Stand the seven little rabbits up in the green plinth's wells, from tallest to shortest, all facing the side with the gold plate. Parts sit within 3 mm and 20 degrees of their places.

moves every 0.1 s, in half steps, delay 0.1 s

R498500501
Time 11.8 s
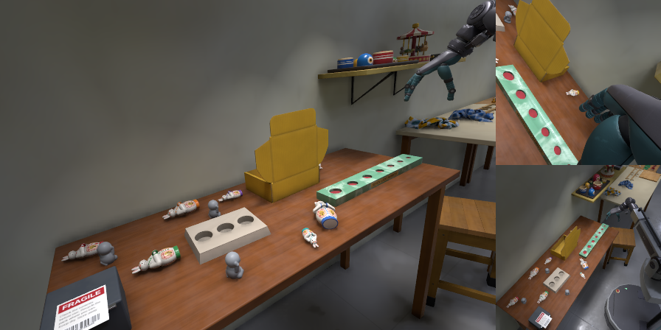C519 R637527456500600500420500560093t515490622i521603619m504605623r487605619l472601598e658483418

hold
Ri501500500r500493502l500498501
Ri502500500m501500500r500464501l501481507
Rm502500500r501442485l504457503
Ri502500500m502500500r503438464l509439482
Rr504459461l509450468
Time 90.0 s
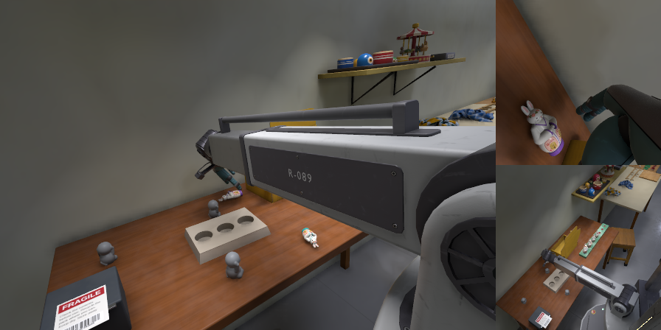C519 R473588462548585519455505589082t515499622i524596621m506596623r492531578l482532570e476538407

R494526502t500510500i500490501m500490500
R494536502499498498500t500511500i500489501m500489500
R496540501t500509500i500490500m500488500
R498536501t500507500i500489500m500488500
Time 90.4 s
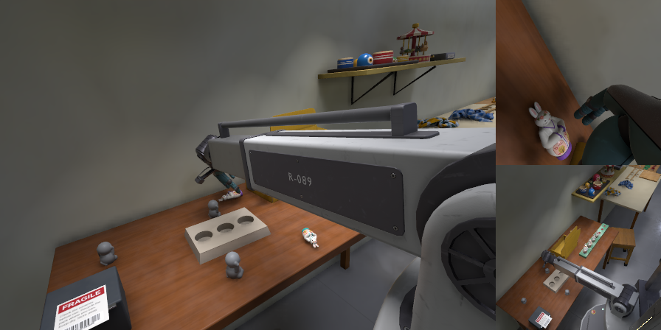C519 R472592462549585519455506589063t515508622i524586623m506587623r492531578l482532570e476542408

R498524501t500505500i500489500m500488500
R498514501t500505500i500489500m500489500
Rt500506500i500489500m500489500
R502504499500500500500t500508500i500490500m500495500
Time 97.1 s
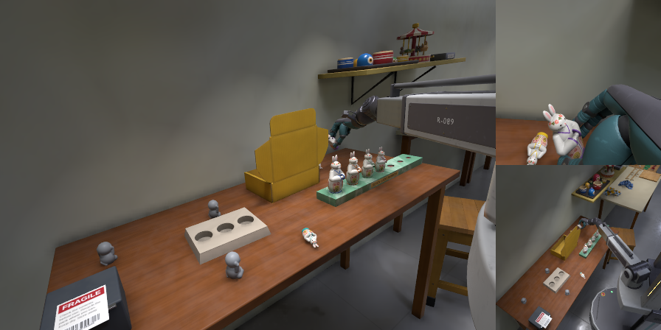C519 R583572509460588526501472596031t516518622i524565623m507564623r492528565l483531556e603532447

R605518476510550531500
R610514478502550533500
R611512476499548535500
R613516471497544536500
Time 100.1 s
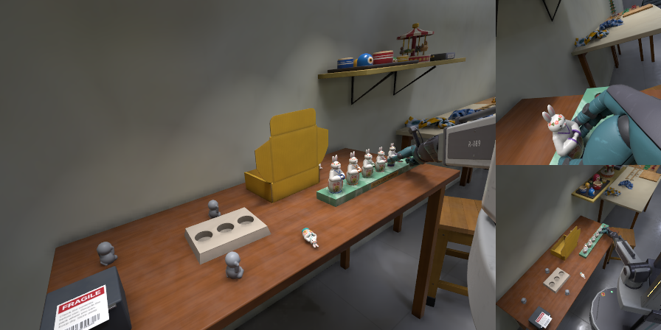C519 R632588486448552568581504559031t516519622i524566623m507564623r492528565l483531556e629556411

R498506501i499492498m499490496
hold
hold
Ri499494499m499491497
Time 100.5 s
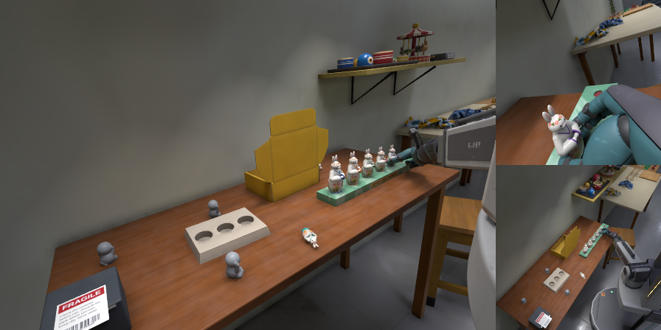C519 R632590486448552568581504559031t516518622i523565623m507564623r492528565l483531556e629557411

R498500501t501510498i500497499m499496498r500500499
Rt500499500i501500500m501500500r500500501
Ri500501500m500501500r499500500
Rt500499500r500500499
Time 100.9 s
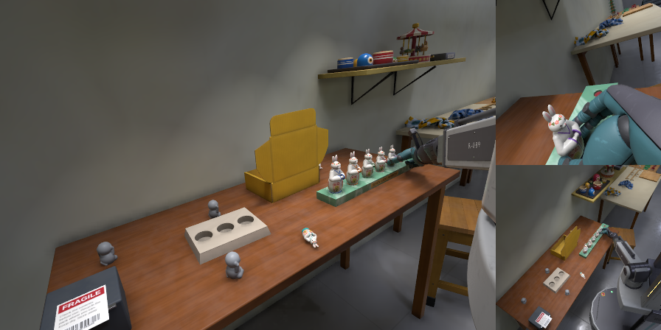C519 R632590486448552568581504559033t515518622i524566623m506565623r492528565l483531556e629557412

Ri499501500m500501500r500500499
Rt500499500i500502500m500502500
Rt500495500i500506500m500506500r500500501l500500502
Rt500493500i500512500m500512500r500500504
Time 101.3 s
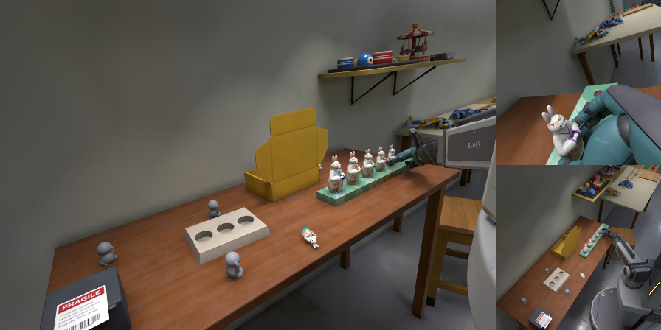C519 R632590486448552568581504559036t515516622i523567623m507566623r492528565l483531556e629557412

Rt500492500i500514500m500515500r499502509l499501507
Rm500512500l500500508
Rt500499500r499502508l499501510
Rt500501500i500502500r500502505l500501508
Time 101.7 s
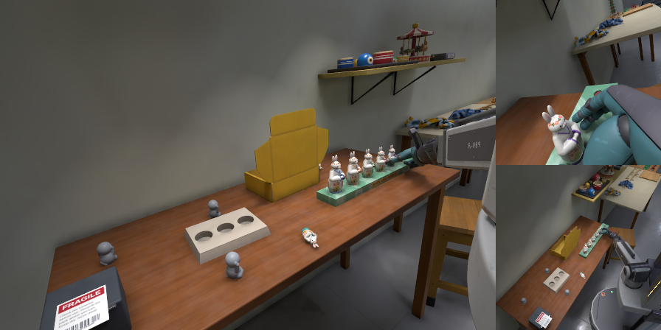C519 R632590486448552568581504559058t515508622i523581623m507581623r492529573l483531562e629557412

R503498492t500503500r500501503
R510496483t500503500
R515494477l500501502
R515494477
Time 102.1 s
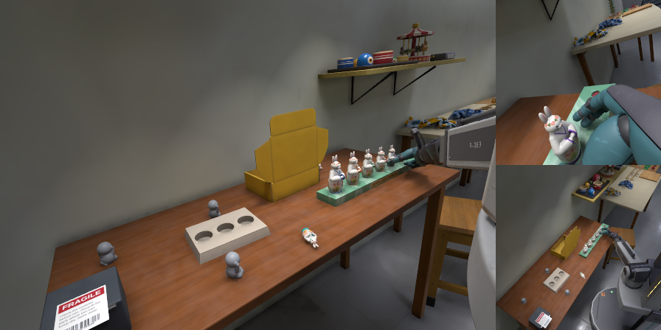C519 R633590484448552568581504559058t515510622i523583623m507583623r492531578l482532569e630557410

R511494485
R504498494
hold
hold
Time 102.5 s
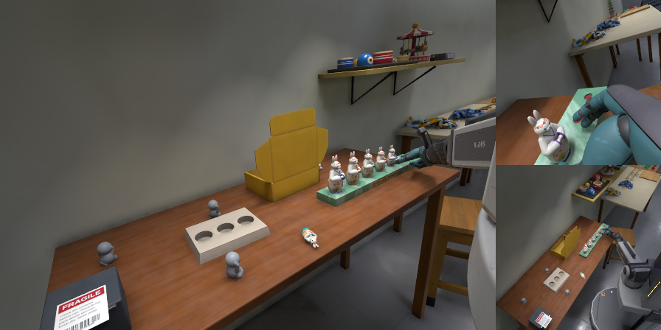C519 R636589481448552568581504559057t515511622i523583623m507583623r492531578l482532570e632556407

R498496501499498498500t500499500i500501500m500501500
R500484500500492494500t500496500i500504500m500504500
R499470503501484487500t500492500i500508500m500508500
R494448507500472478500t500490500i500509499m500510500
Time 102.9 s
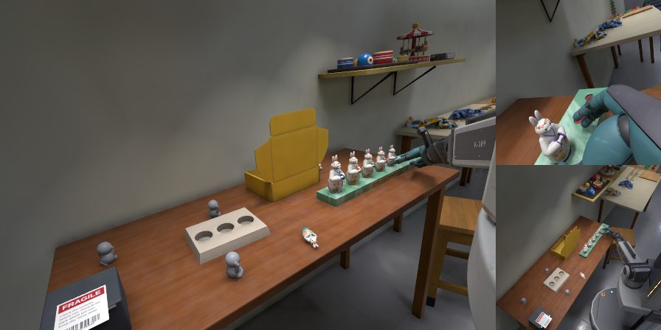C519 R636587481448554566579502561059t515511622i524585623m507585623r492531578l482532570e632555407

R488430507502462471500i500507499
R472420507504456466500
R454418503505454464500
R435424500505452464500
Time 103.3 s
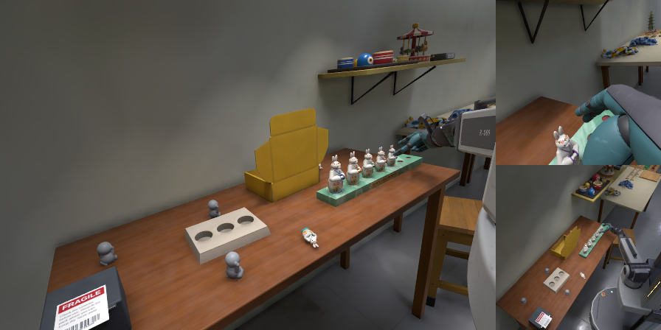C519 R633574481444564553560488579078t515501622i524594622m507594623r492531578l482532570e637543409

R421434495507452463500
R408446495509452462500
R400454496513454463500
R397466502515454462500
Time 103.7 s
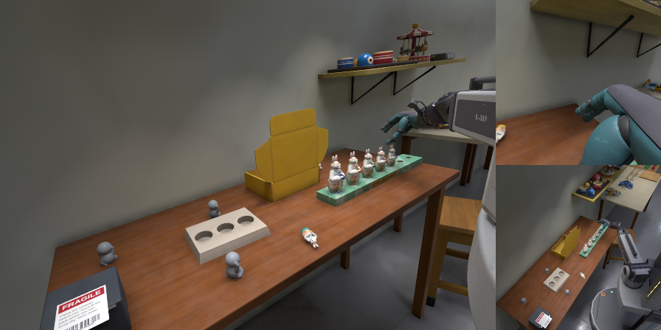C519 R618560480449577537524471593079t515500622i524594622m507594623r492531578l482532570e631530412

R398476503515456462500
R405492509518456463500
R413506515518454465500
R421522524519454467500
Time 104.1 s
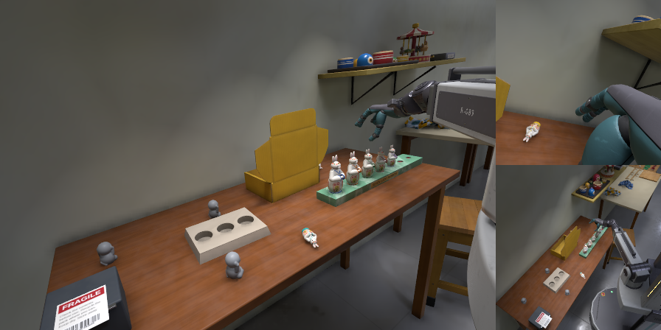C519 R598555480462587532483460590079t515500622i524594622m507594623r492531578l482532570e619524416

R427534533519454467500
R431540542520452469500
R438544550520452469500
R444546561521452470500
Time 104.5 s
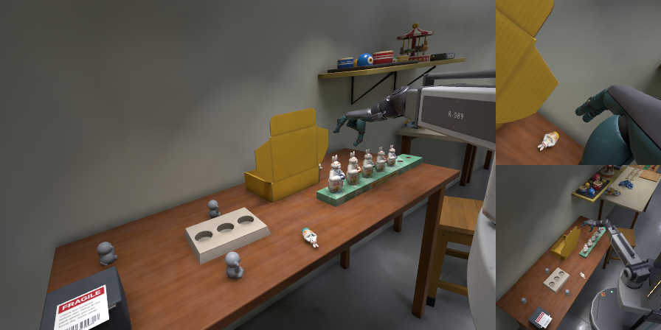C519 R583562487473590533444457571079t515500622i524594622m507594623r492531578l482532570e611527428

R448548565519450473500
R454548570518450474500
R459548572516450474500
R467546573516450474500
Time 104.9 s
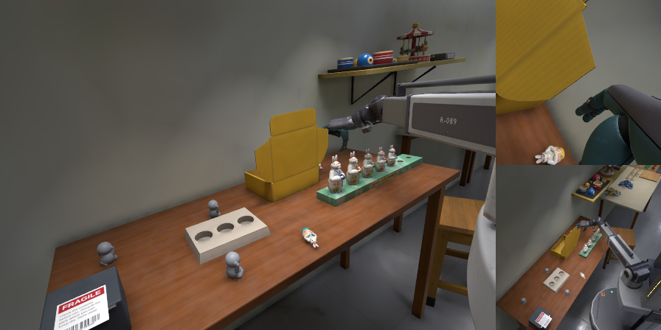C519 R572572500480590538415465539079t515500622i524594622m507594623r492531578l482532570e606533449

R470546570515450477500
R474546564513450478500
R481544555513452478500
R486534540510460481500
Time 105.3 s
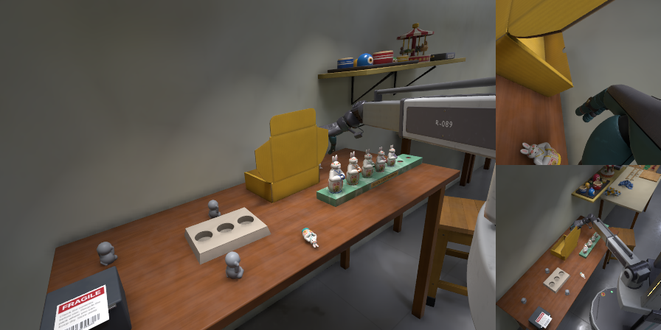C519 R566582515481590540402479500079t515500622i524594622m507594623r492531578l482532570e602538474

R491524525506470487500
R495514510503484492500
hold
hold
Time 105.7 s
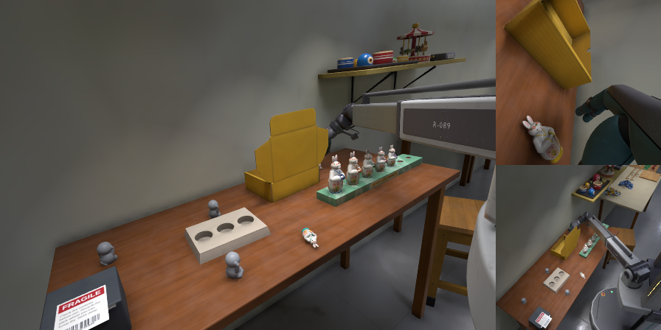C519 R564588521481589540403490477079t515500622i524594622m507594623r492531578l482532570e600541486

R498498501
R498500501t500502500i500498501m500499500
R497504499t500506500i500495501m500496500
R497512499t500509500i500492501m500492500
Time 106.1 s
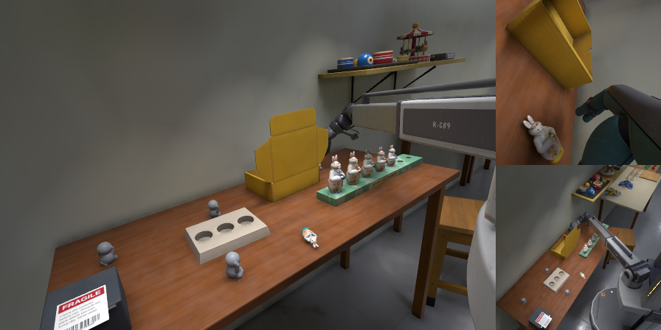C519 R564588521481589540403490477077t515501622i524593622m507594623r492531578l482532570e599541486

R497524499501500502500t500511500i500490501m500490500
R497534499t500509500i500489500m500489500
R497538499t500507500i500489500m500489500
R497536499t500505500i500490500m500488500
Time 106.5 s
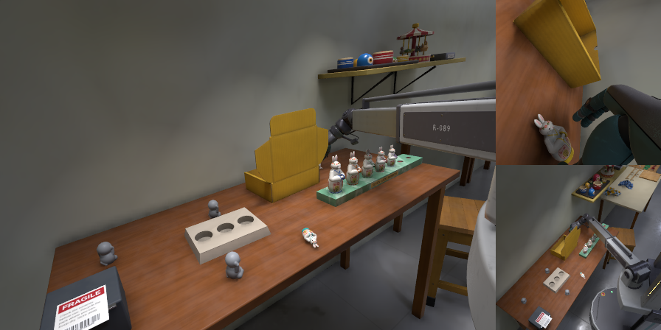C519 R563594521480589541403489477054t515513622i524581623m507582623r492531578l482532570e600545485

R498524501t500505500i500490500m500488500
R498514501t500506500i500490500m500489500
Rt500507500i500493500m500494500
Rt500507500i500493500m500494500
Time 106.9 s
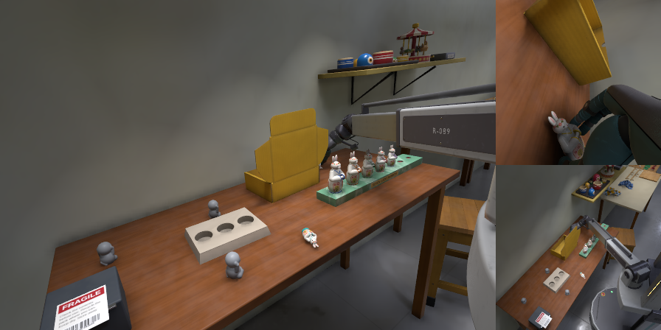C519 R563598521480589541403489477035t515519622i524569623m507568623r492531578l482532570e600550486

Rt500505500
Rt501505498i500495499m500496498r500500499l500500499
Rt502513496i499492498m499494497r500499496l501499497
Rt503516495i499491498m499493497l502499496
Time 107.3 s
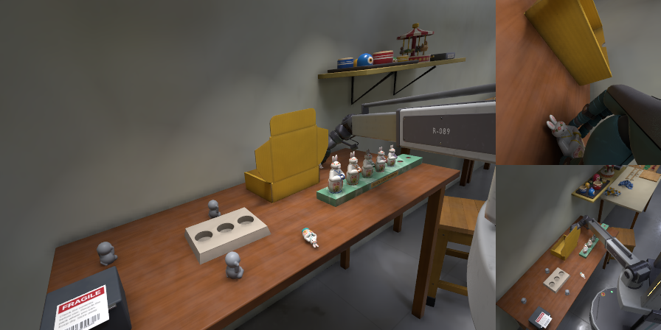C519 R563598521480589541403489477030t514520622i524566623m507565623r492531578l482532570e599550486

Rt502513497i499494499m499496499r500499496l502499496
Rt502514497i499492499m500494499r500499496l502499496
R497498499i499491498m500493498r500499496l501499496
R497488499r500499496l501499496
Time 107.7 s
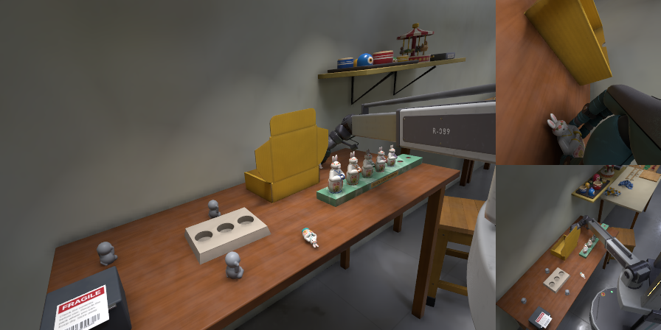C519 R563598521480589541403489477028t515521622i524566623m506564623r492530574l484531564e599550486

R498476501498502501500m500494498r500499496l501500496
R499474503493514503500r500499496
R500474504488528507500r500499496l500500498
R501470508483542511500r500499496l500500498
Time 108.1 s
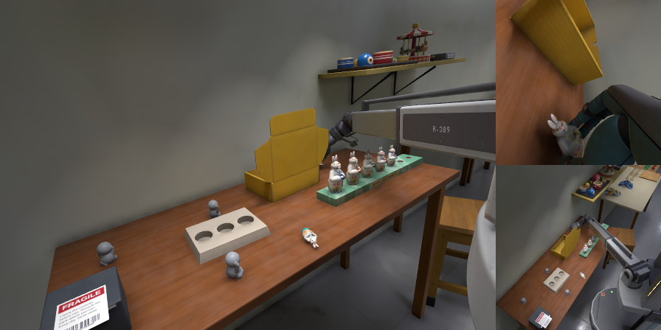C519 R563594521482590539402487484028t515521622i524565623m507563623r492529569l484530560e599547485

R503466512477552513500t502516496i498491498r500499496
R501464514476554516500t502518495i498490498m499493497r500500496l500501499
R501464514479556517500t502520495i498489498m499492497l500501499
R506464515479556517500
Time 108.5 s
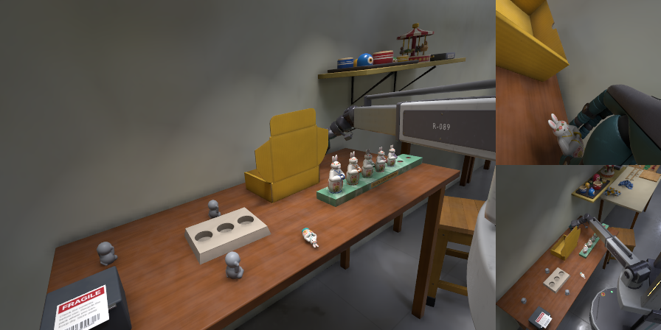C519 R564587524485594530406477524028t515521622i523565623m506563623r492528566l483530557e599542481

R506464515477556518500r500501498
R508464514478554520500r500501498
R507466512480554521500
R507468512483556522500
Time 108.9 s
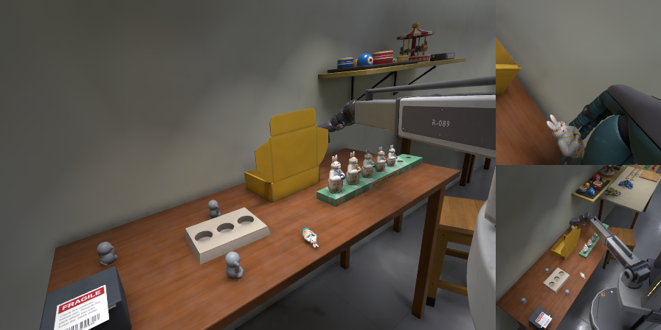C519 R566580526482596520427473563028t515521622i523564623m506563623r492529565l483531556e598537477

R507468512483556522500
R506470509484554524500
R503476507486552525500
R500484504489544521500
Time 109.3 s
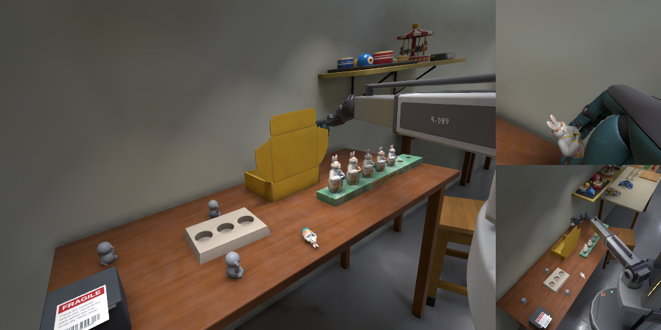C519 R567573529473595517464473589028t514521622i523564623m506563623r492529564l483531556e595532472

R497490503493534516500
R498494501497518508500
hold
hold
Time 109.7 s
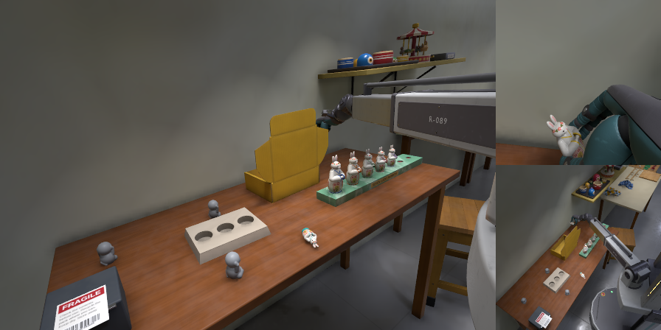C519 R567571529467593519485475596028t514521622i523564623m506563623r492529564l483531556e592531469

R498500501502500499500
hold
hold
hold
B495498500
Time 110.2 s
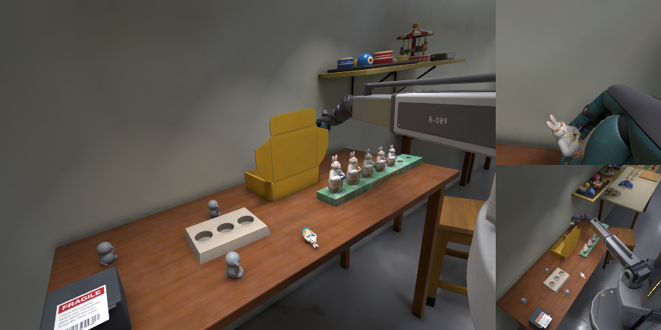C519 R567571529467592520485474596028t514521622i523564623m506563623r492529564l483531556e592531469

B485495500
B475491500
B465488500
B457485500
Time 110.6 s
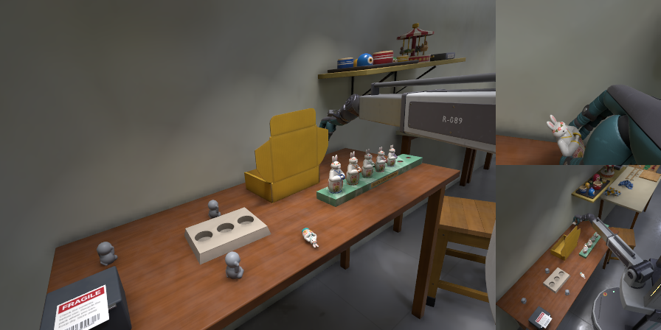C519 R574571527468593520485475596028t514521622i523564623m506563623r492529564l483531556e598531467

B449482501
B443480501
Rm500494498 B439479500
B437478500
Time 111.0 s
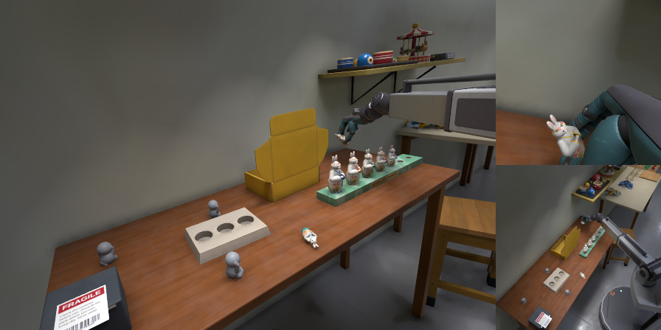C519 R597571519467592520485475596028t514521622i523564623m506563623r492529564l483531556e619531460

B436478501
B437478501
B440479500
B445480500
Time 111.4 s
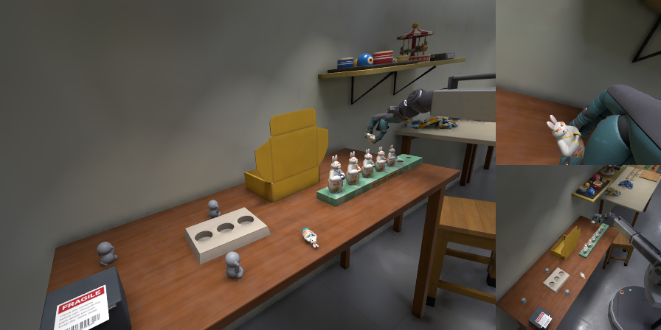C519 R624571509467592520485474595028t514521622i523564623m506563623r492529564l483531556e646531450

B451483500
B459486500
B467489500
B477492501
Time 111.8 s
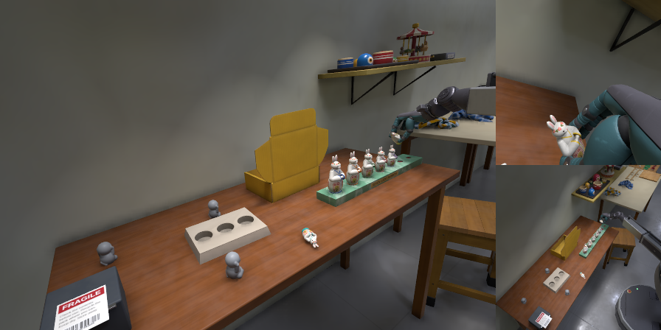C519 R644571503467592520485474595028t514521622i523564623m506563623r492529564l483531556e667531443

B488495501
hold
hold
hold
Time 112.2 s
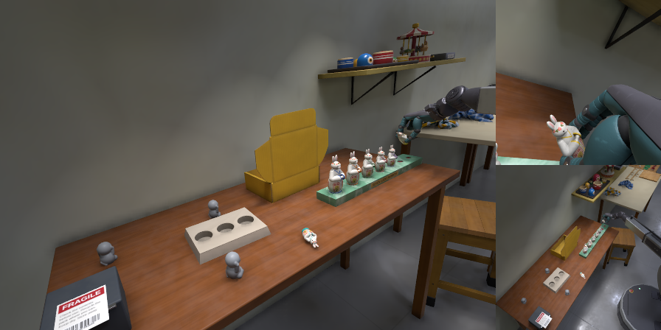C519 R648572501467592519485475595028t514521622i523564623m506563623r492529564l483531556e673531441

hold
hold
hold
R497500499498514507500
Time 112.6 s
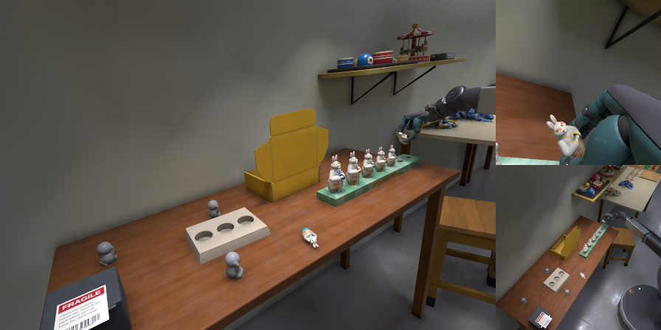C519 R648571501467592520485474595028t514521622i523564623m506563623r492529564l483531556e673531441

R496502500497528514500
R495508498497542520500
R494514496498552527500
R494518491501554530500
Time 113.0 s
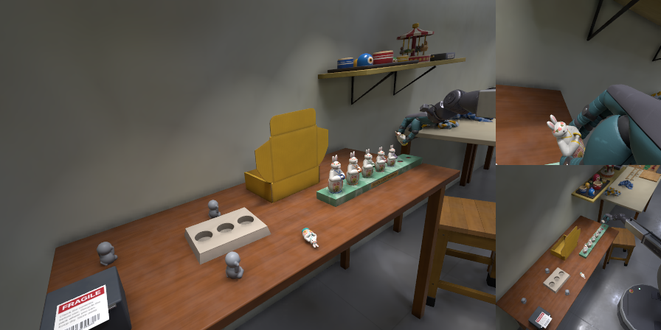C519 R647572501462589526511476597028t514521622i523564623m506563623r492529564l483531556e670533437

R494520490504552531500
R495522487505548530500
R495522487506544532500
R497522486506540532500
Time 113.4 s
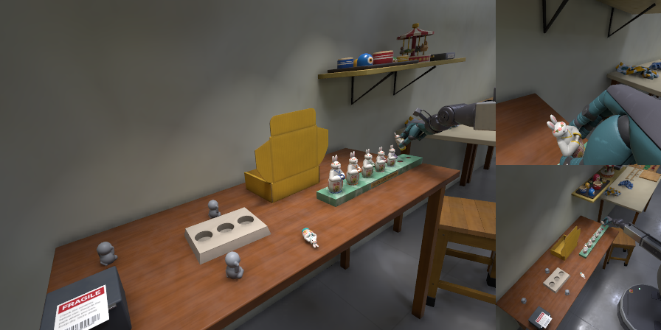C519 R646576499455578544549481585028t514521622i523564623m506563623r492529564l483531556e662540429

R499522486506538532500
R499522486508536531500
R499522487510536531500t502514496i499493498m500497499r499500498
R499520487511536532500
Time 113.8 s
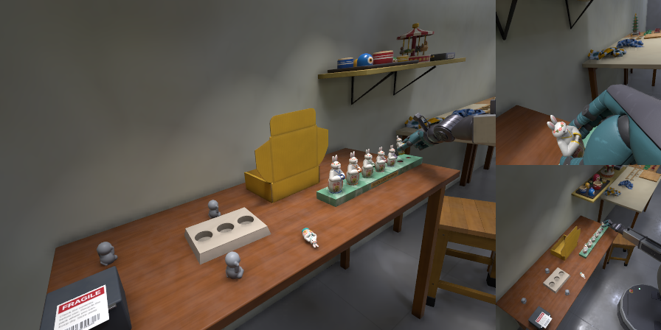C519 R646581497452564560574491567028t514521622i523564623m507563623r492529564l483531556e656548423

R499522487512534532500t502515496
R500520489514532529500
R497516493511526523500
R499508496508516514500
